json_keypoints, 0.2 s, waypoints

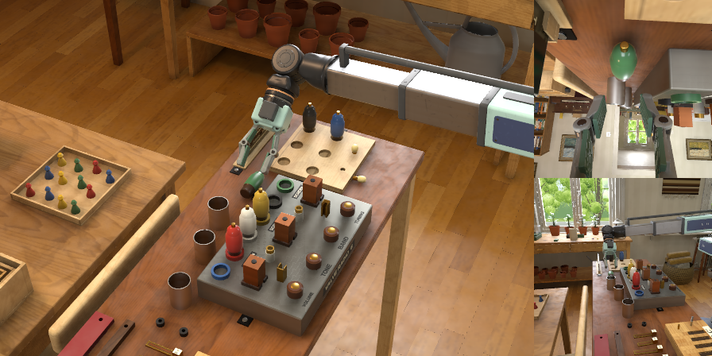R 798 108 72, 0 79 -62, -100 -6 -7, 42. Base. Camera 132 1300 1204, 36 -67 -65, -89 -46 -1
{"arm": {"points": [798.5, 13.5, 146.0, 829.0, 109.6, 74.0, 767.4, 106.0, 69.7]}, "base": [0.0, 0.0, 0.000]}

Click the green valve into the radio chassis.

{"arm": {"points": [798.9, 9.1, 135.2, 829.2, 107.3, 65.9, 767.4, 106.8, 65.9]}}
